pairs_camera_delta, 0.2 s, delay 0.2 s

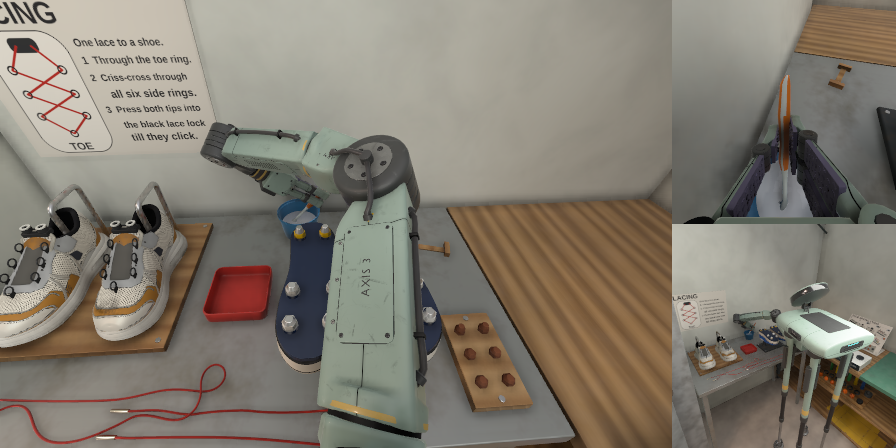R -45 -71 738, 72 34 60, 32 61 -73, 11. Base. Head 6 40. Camera 518, 0 -77 -64

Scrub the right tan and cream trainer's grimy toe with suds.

position x=-2 y=-4 z=+4 rotation rx=+0.1 ry=+0.0 rz=-0.1 grip=-11 | head pan=+0.0 tilt=-0.1
